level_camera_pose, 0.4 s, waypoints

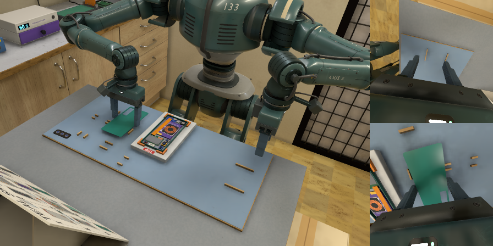R -147 591 773, -3 100 -5, -90 0 44, 75. L 237 485 563, 1 100 0, -46 0 -89, 60. Base. Camera 616, 5 61 79, 100 -8 0
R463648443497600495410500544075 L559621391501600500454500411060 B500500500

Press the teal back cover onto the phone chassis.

R463645443497600495410500544069
